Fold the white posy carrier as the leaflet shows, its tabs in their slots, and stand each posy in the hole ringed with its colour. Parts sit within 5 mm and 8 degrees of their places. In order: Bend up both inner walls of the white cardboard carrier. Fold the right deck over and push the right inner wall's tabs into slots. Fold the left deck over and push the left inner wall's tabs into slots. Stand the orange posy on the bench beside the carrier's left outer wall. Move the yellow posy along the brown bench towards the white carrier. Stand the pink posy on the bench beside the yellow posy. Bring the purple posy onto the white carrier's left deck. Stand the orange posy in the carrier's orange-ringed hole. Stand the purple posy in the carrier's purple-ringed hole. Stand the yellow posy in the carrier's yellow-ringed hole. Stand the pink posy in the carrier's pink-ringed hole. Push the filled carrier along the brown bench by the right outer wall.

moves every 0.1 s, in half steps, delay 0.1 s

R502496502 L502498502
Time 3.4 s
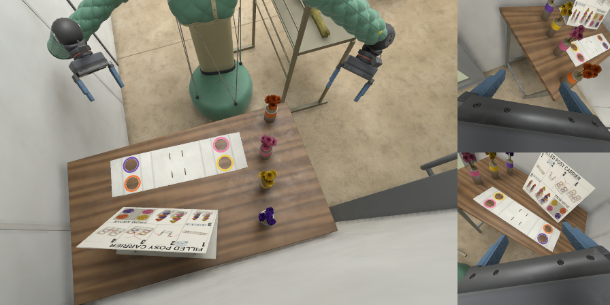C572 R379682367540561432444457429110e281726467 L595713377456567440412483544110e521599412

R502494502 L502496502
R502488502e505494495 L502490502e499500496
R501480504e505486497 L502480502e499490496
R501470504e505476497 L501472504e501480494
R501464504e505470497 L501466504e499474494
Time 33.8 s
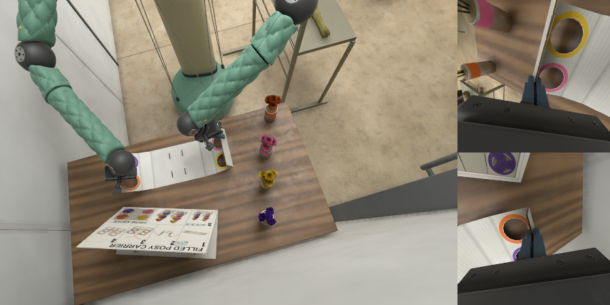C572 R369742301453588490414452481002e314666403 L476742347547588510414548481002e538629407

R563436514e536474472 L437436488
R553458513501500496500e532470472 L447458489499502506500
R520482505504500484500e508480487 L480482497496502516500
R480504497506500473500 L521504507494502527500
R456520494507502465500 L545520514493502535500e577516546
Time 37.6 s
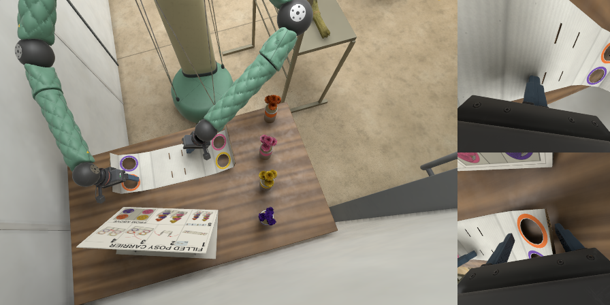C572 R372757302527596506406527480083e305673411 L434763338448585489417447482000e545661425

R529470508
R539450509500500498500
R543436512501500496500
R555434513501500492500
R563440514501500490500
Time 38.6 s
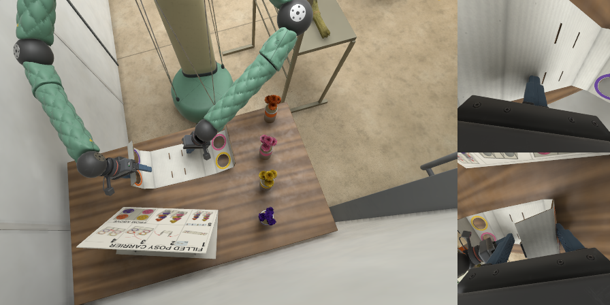C572 R397734307540591508411541481084e306672409 L434763338448585489417447482000e545661425

R568482517505500474496
R557492514505500476500
R545500510505500480484
R527506508502500486500
R513508506501500492478
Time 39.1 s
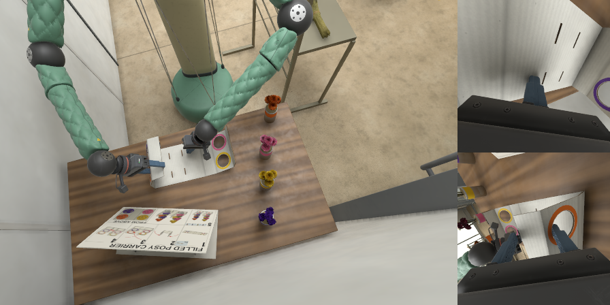C572 R414732311559580513422560483068e313678411 L434763338448585489417447482000e545661425

R498512502e527510497 L499508504
R488514500500500500478
R484514500
R482512498500500500490
R484512498500502502490
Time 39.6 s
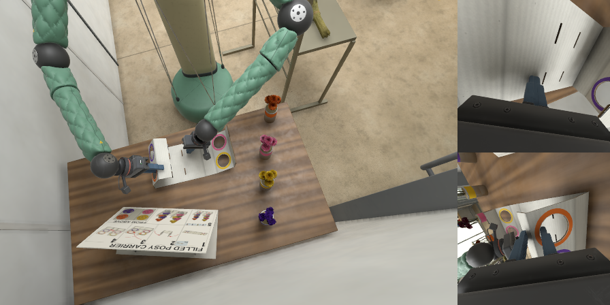C572 R414736311562578513424563483027e315680412 L434763338448585489417447482000e545661425

R486510500499502504491
R490508501499500506500
R494506501499500506500
hold
hold
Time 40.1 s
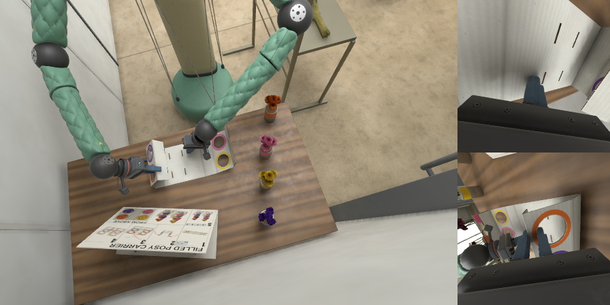C572 R411738310560579513423561482016e314680412 L434763338448584489417446482000e545661425

hold
R503510504498502512500
R511516506497502522500
R515522506494502529500
R513526506494500533500
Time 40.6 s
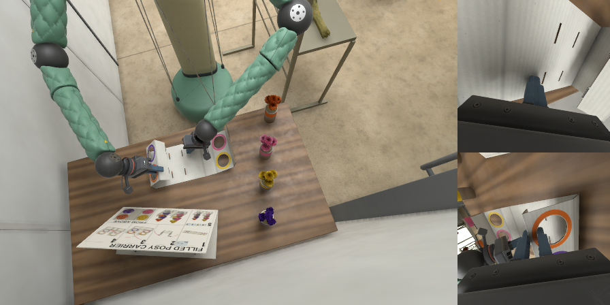C572 R413740310551585511417552481016e315679411 L434763338448584489417447482000e545661425

R511528506493500535500
R509530505493502537500
R507530505493502537500
R506528503493502537500
R508524503493502535500
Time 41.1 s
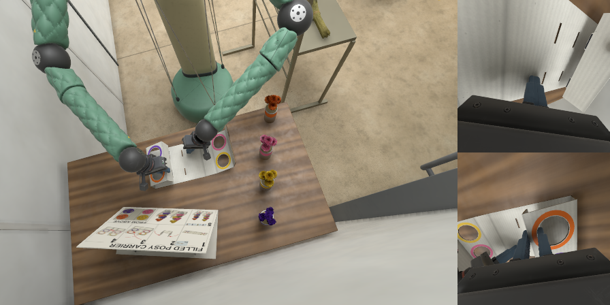C572 R416748311520598504404520479016e322674405 L434763338448584489417446483000e545661425

R510520503494502531500
R508518503495502520500
R504516503497502510500
R502516502
R500514502500502500500
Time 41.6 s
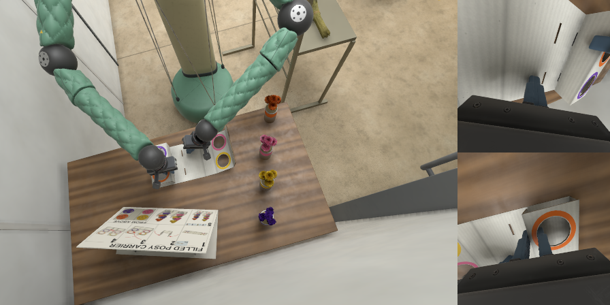C572 R418754312499600500402499478016e331672401 L434763338448584489417446483000e545661425

R498512502
hold
hold
R496508501
R494504501
R492504499
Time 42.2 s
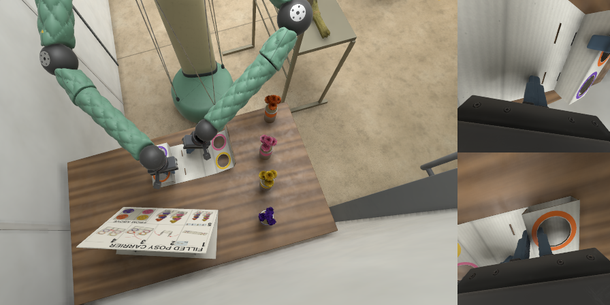C572 R419754312500600500402500478016e332672401 L434763338448584489417446483000e544662425

R490504499
R488504498
R486504498
R486502498
R486502498
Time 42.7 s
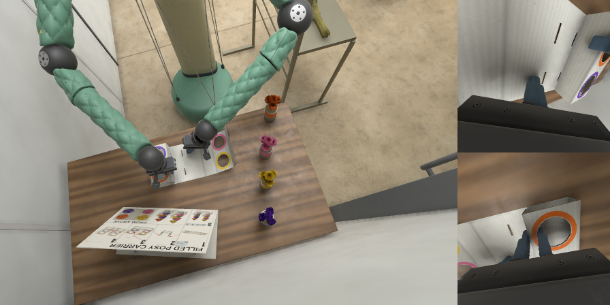C572 R417754311500600500402500478016e331672401 L434763338447584489418446483000e545661425

R488502498
R488502498
hold
R494500501
hold
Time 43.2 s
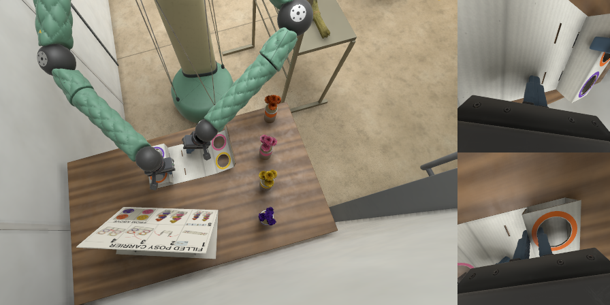C572 R415755311500600500402500478016e330672401 L434763338447584489417446483000e545661425

hold
R498504502
R502506502
R504508503
R502508502
R502508502
R502508502500502500510
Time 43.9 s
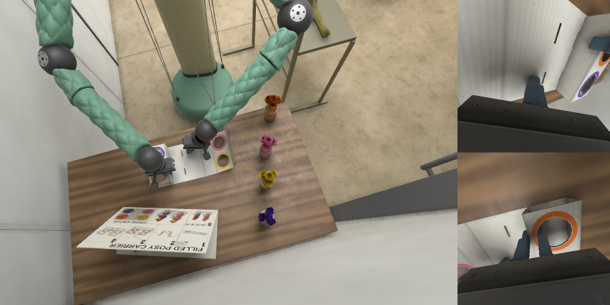C572 R416755311500600500402500478016e330672401 L434763338448584489417446483000e545661425

R502504502
R502500502498502498514 L499504504
R502494502 L505486507
R500488502500500500500 L511464508501500496526
R499482504 L521430509501500492500e518458488
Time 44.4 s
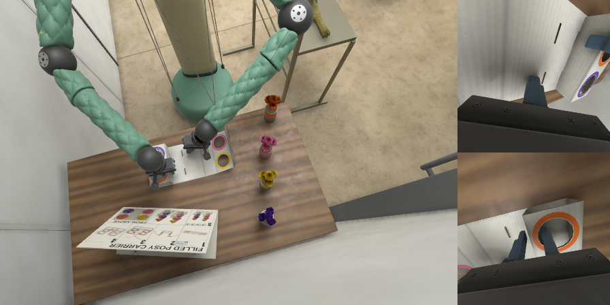C572 R416756311500600500402500479030e330672401 L435762338448585489417447482000e546661425

R497472506 L533408512502500488540e528440488
R495456505e509494495 L549408515502500486540e535442495
R494448503500500498489 L560422518504500486540e538448503
R491464507501500490500 L572430518504500488527e539452509
R488482513504500482470 L580434517504500488500
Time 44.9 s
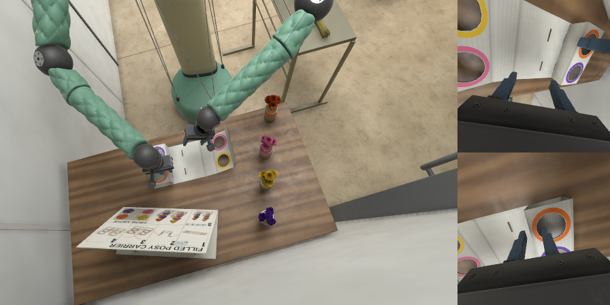C572 R416747311500600500402500479030e327670401 L446742341457590490412455481077e558645426

R485494522505500474500 L584442519504500486500
R482492526506500469500 L584450521504500486500
R478490525508500467500 L590464522504500486500e535468523
R478490525509500465500 L588484522504502488500e529476522
R480494526507500465500 L560528516503502490500
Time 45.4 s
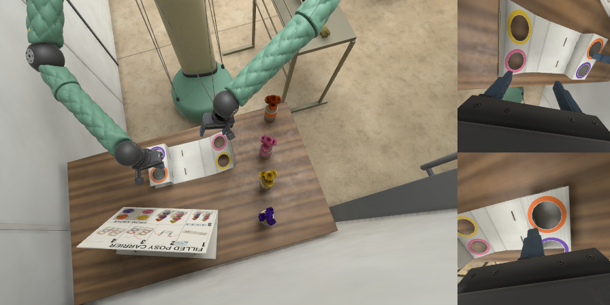C572 R412744316524597505405525479000e314674408 L470727346468594492408467480084e573632435

R483498524506500467500 L527570508503500492500
R490508515506500473500 L496590499
R495516505505500478500 L480594497e450556469
R500520502504500486500 L474580497e452546469
R499520504 L480564499
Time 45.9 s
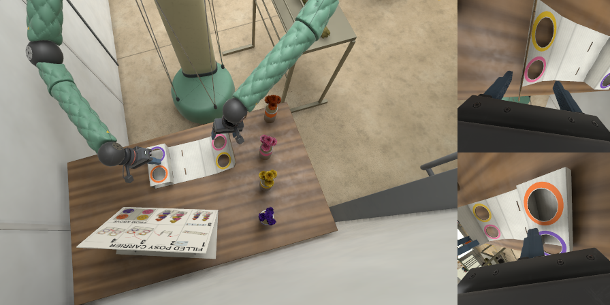C572 R409745321548587510415550481000e307681417 L477743347472596495406472480084e570638435

R499516504 L486544502
R499512504 L490528503
L494512501
hold
R497506504
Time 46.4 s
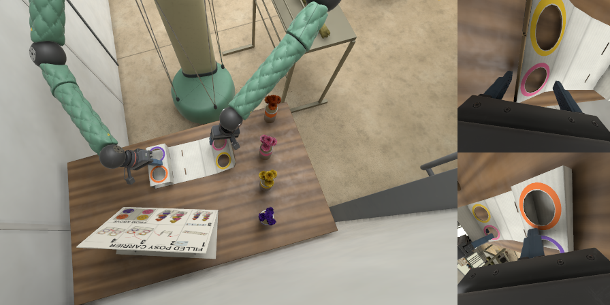C572 R409749321552585511417553482000e308683418 L473757347472596495406472480084e565645432

hold
hold
L498496502
L496496501
hold
hold
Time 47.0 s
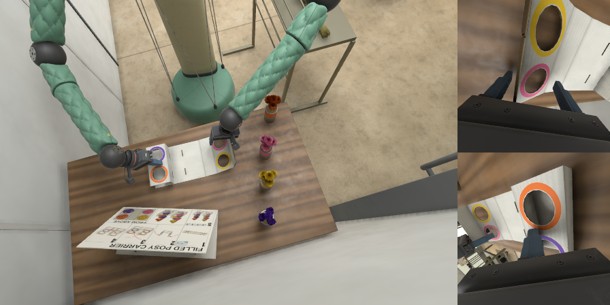C572 R409749321552584511418554482000e308683418 L473757347472596494406472480084e565645432

hold
L484484500
L470470496
R497506504 L461450493
L455436492499500504500
L443434490499500506500e479484475
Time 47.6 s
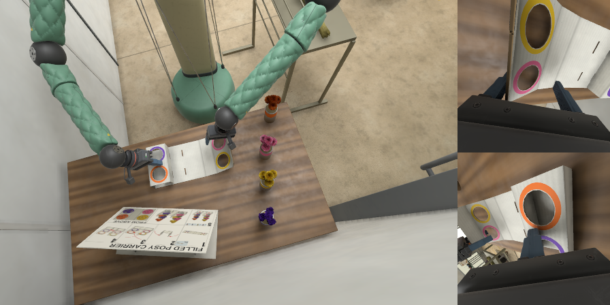C572 R409749321552584511418554482000e308683418 L468752345473596494406472480084e564643430

L435438489497500508500e474486470
L429444489496500514500
L431454487496500518500
L427460486495500520500
L425466488495502522500
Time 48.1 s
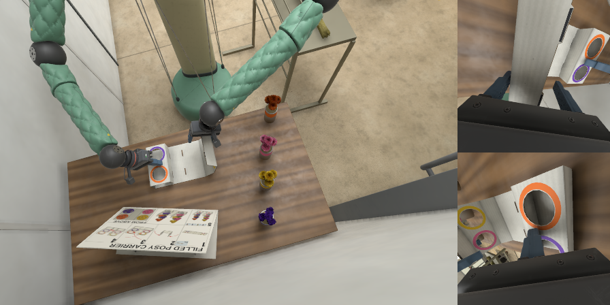C572 R409749321553584511418554482000e308683418 L452736342463593492410462480084e560640426

L427474488495502526500e469530488
L429484487494500527496
L441494488495500524500
L455500492495500520487
L472506496496498514500
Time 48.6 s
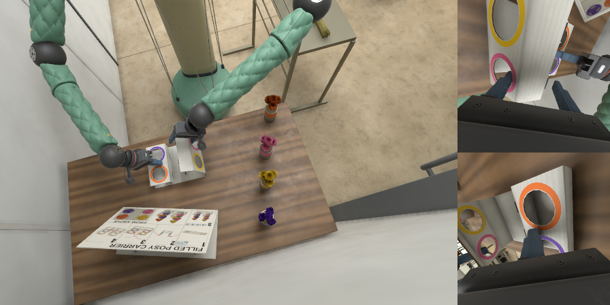C572 R409749321553584511418554482000e308683418 L434731338445583489419444483080e555647424

L488508500497498506477
L501512504500500502500
L507512505500502502478
L513514506
L515514506500500500484
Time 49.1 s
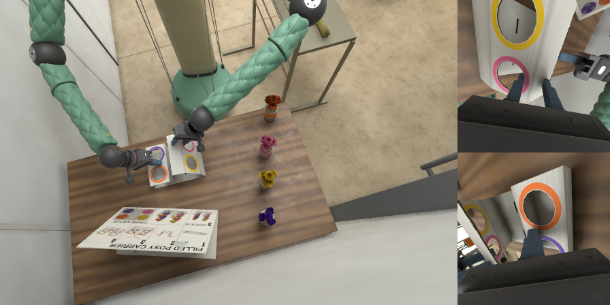C572 R408749321553584511418554482000e308683418 L430735337438578487424437484027e553653426

L517514506500500498500
L514510504501500496500
L508508503501500494500e487496488
L504506503501500494494
hold
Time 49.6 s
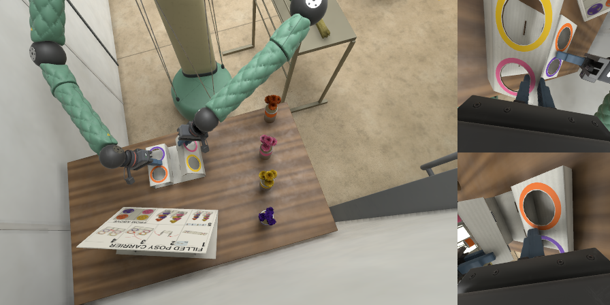C572 R409749321553584511418554482000e308683418 L433738338440579487423438483016e554653427

hold
L494508501502500488500
L488514498503500478500
L482520498506502471500
L486524500507502465500
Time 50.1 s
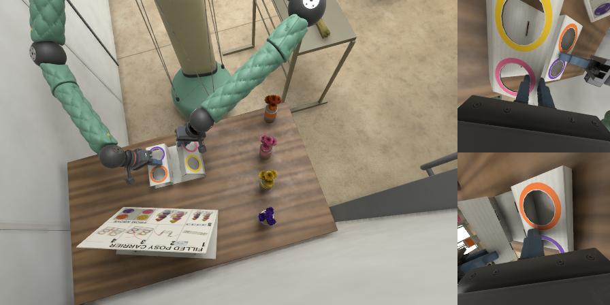C572 R409749321552584511418554482000e308683418 L432740338447584489418445482016e551650423

L486528500507502463500
L488528500507502465500
L492528501507502465500
L492528501507502463500e416488452
L492524501509502465500e411490454
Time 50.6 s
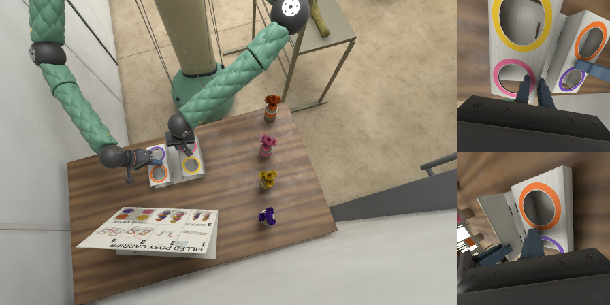C572 R409749321553584511418554482000e308683418 L429747337477597495405476479016e535645410

L490520501508502469500
L492518501505502480500
L494516501501502490500
L499516504
L501516504
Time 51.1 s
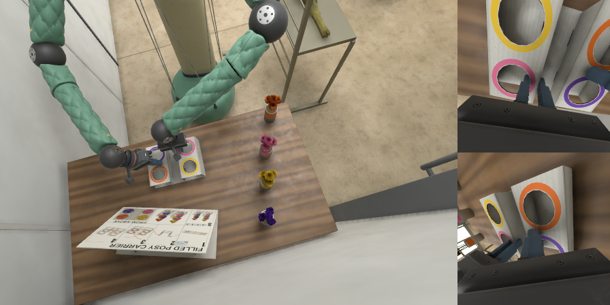C572 R409749321553584511418554482000e308683418 L426754336500600500402500478016e520643403

hold
hold
L503510504
L505506505
L509504505
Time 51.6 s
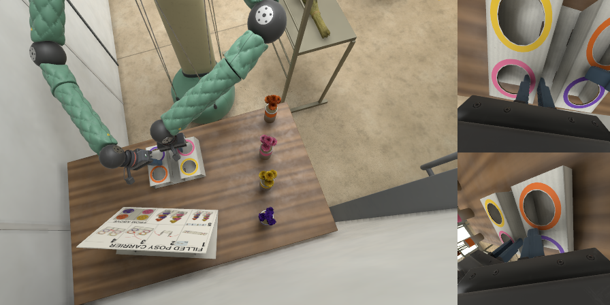C572 R409749321553584511418554482000e308683418 L426754336500600500402500478016e519643403

L511504506
L511504506
L513504506
L513504506
L511504506
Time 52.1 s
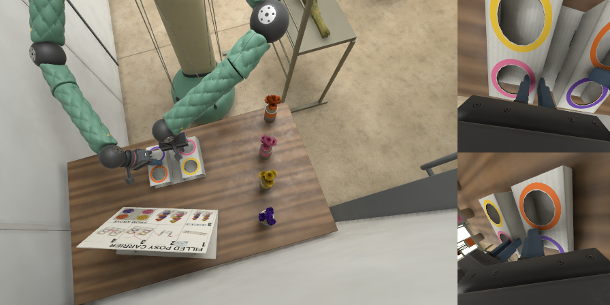C572 R409749321553584511418554482000e308683418 L428754337500600499402500478016e521643403

L511504506
L511504506
L509504505
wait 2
L501504504
L497508504
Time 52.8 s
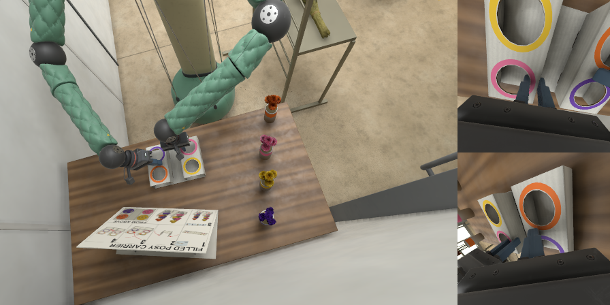C572 R409749321553584511418554482000e308683418 L429754337500600499402500478016e522643404

L496510503
L497510504
hold
L497510504500502502510
L497506504
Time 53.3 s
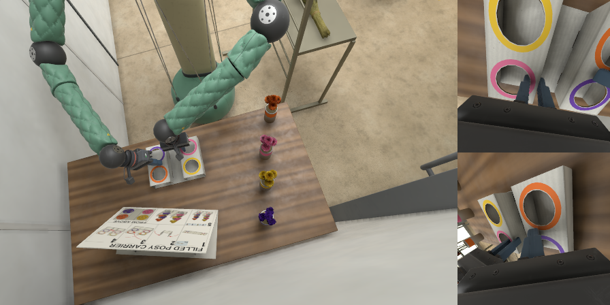C572 R409749321553584511418554482000e308683418 L429754337501600500402501478016e521644404

L497500504502502500514
hold
L500492502
L502482502
R499504504 L502472502e495490495
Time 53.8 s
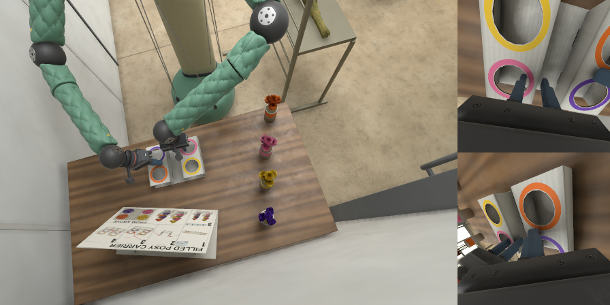C572 R409749321553584512418554482000e308683418 L428755337501600501402501479030e521644404

R499494504 L504460503e501482494
R497480504500500502510 L506446503e507478495
R496458501500500502507 L508434503500500502500e514474498
R490436501498500502511 L510426501497500506504e522472501
R484422500 L518422500496500514500e539476509
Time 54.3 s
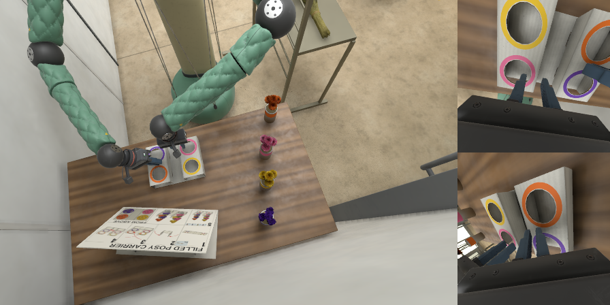C572 R408745321552585512417553482005e306682418 L429743337500600500402500479030e526636403

R480414499500500500525 L524424501497500520506
R476410497 L531420498495500524500
R476412495500500500507 L531422498495500524500
R478426497 L526438499497500520500
R482444498502500500503 L518452500498500516500e528494516
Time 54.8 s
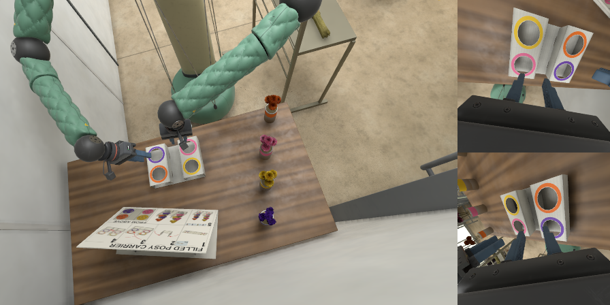C572 R402723320552585510417553482036e297674416 L435722336482598496404482480037e544629410

R486460498 L514466500499500510500
R490470499 L508474501499500506503
R496484501 L504486501499500504500
R500492502 L502492502
R501496504
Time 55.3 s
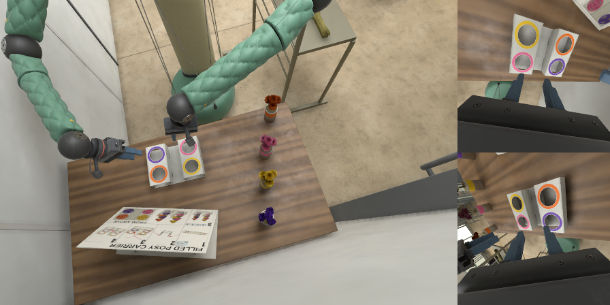C572 R398713319552585511417553482039e294670415 L439714336474596495406473480040e551627414

hold
hold
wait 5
L504498503
R501496504
L503498504
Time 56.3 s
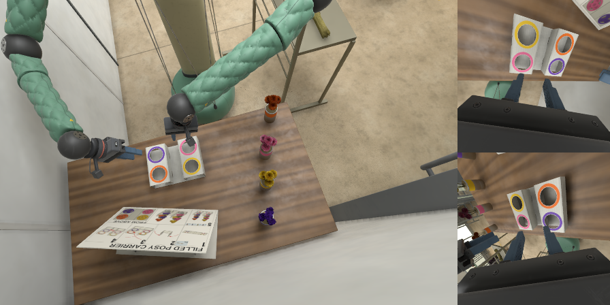C572 R398713319552585511417553482039e294670415 L439714336473596495406473480040e551627414

hold
hold
R501492494492502501500 L515502510497494496500
R500486486485504504500 L532506518493486491500
R501478478477506507500 L549510529488480484500
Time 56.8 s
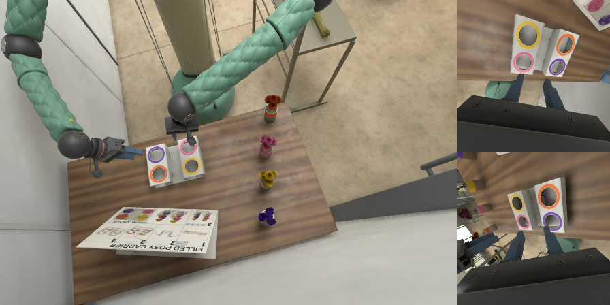C572 R399712318552585509417552482039e293670415 L440714337475597493406474479040e552626414

R502472472470508510500 L562514536487476480500
R502470468468510510500 L567516541485474478500
R501470466468510510500 L569516541485472478500
R501470466468510510500 L567518541485472478500e520500517
R500470468468508510500 L565516539487474478500e513502512
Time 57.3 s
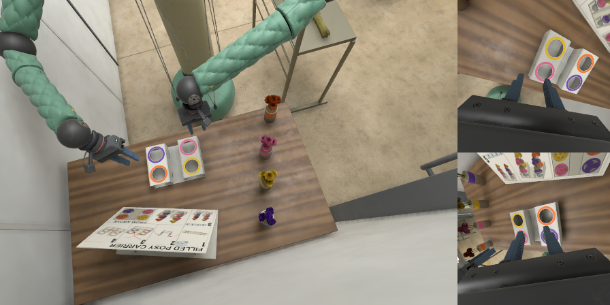C572 R398706310544588483411540476039e290666415 L456719346496597477409487460040e562624421

R498470467468508510500 L567516539487472478500e514506514
R498470467468510510500 L567516541485472478507
R500468468468510510500 L567514543485474476500
R500468470468508510500 L567514543487474478512
R498468469468508510500 L565514543487474478500
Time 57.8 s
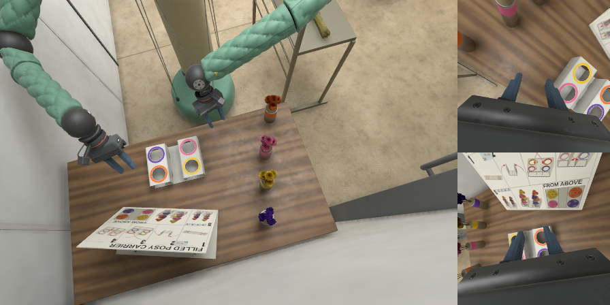C572 R398698300533582454406523475039e289664414 L475724356523591466421497439047e568625427

R500466470468510510500 L565514543487472478511
R500464470466510510500 L567514545485472476500e501516506
R498466469468508510500 L567512543485472476510e499514504
R497472475473508508500 L565512543485474478500
R499476480477506507500 L565514545485472478500
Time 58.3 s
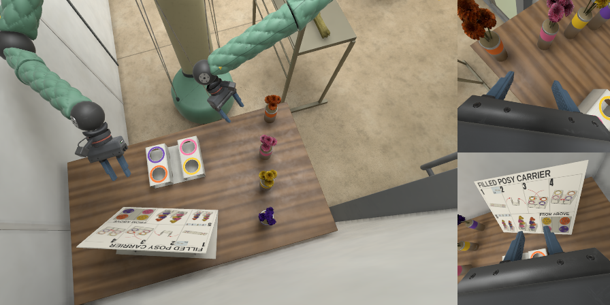C572 R398690291521567429403507478039e291665413 L494728368550579464440502420079e571629431

R500480488483504504500 L564512547487472478500
R499486492490504503500 L563510545487474478500
R498492498494502501500 L557512544488478482500
L548510537494486487500
L538508529e507502509
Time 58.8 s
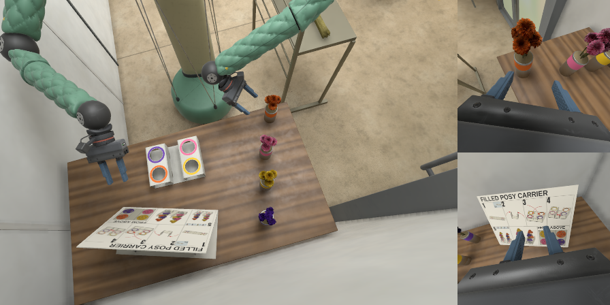C572 R398686287515558420402500481039e293667413 L511732379572563470461500408079e574635437

L527504522498498498500
L513500512
hold
hold
hold
hold
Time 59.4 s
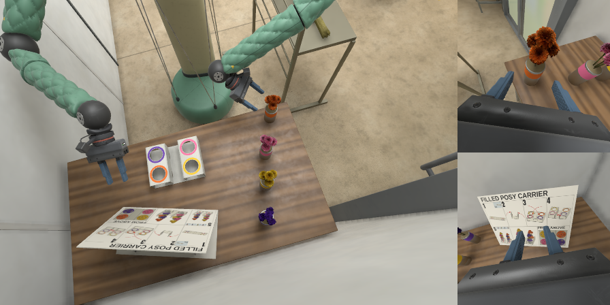C572 R398686287515557420402500481039e293667413 L517734384574560471464500407079e577635440

R498496502 L496496501
R496496501
hold
R497498504
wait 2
L513510496
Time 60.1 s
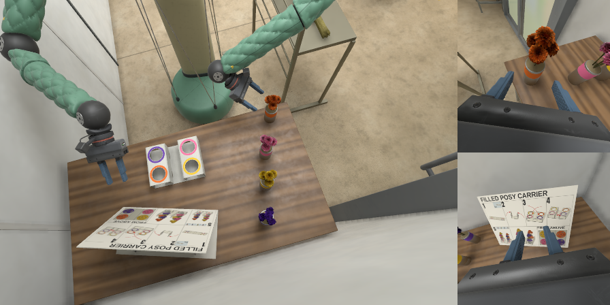C572 R398686287515557420402500481039e293667414 L517734384574560471464500407079e576635440

L530524488
L547536484
L557542481
L551538483
L534526488
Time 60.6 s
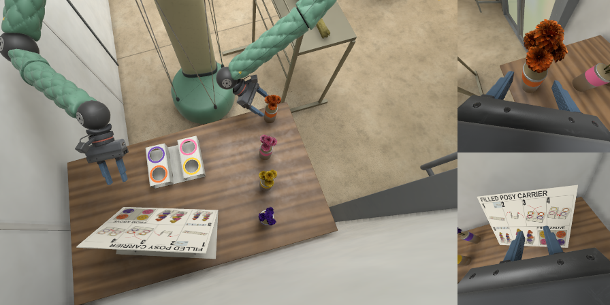C572 R398686287516557420402500481039e293667414 L527742380574560471464500407079e578636443

L519514494
L510506497
L502500498
hold
hold
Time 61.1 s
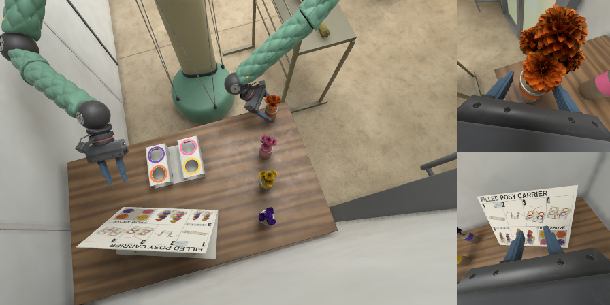C572 R398686287515557420402500481039e293667414 L533746378574560471464500407079e579637444

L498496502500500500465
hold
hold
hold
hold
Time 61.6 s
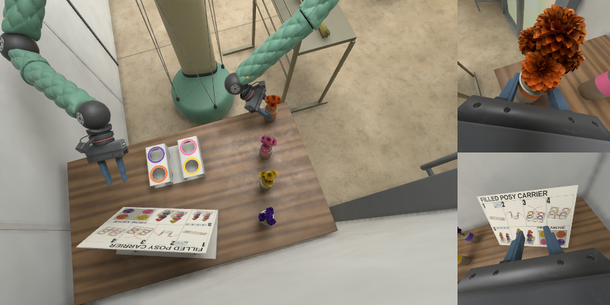C572 R398686287515557420402500481039e293667414 L533746378574560471464500407053e579637444

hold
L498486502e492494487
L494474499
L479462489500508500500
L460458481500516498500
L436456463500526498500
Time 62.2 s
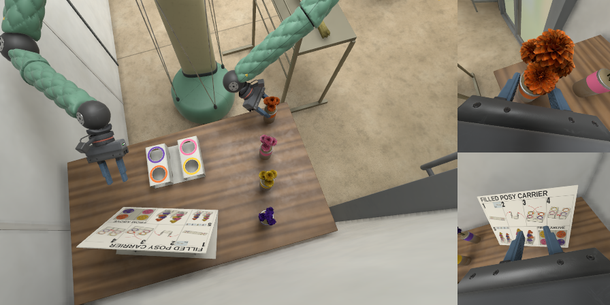C572 R398686287515557420402500481039e293667414 L530741376573561468460500408055e580634444

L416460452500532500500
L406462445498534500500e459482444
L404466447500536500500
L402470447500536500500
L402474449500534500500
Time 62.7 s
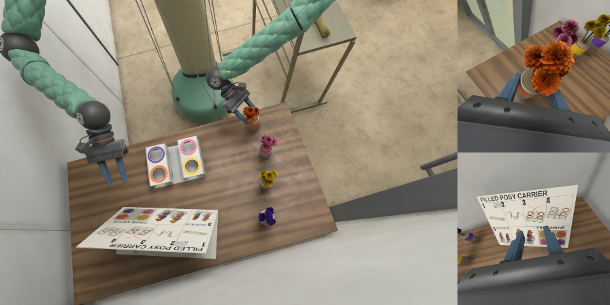C572 R398686287515558420402500481039e293667414 L506732362560560448434500425053e572629433

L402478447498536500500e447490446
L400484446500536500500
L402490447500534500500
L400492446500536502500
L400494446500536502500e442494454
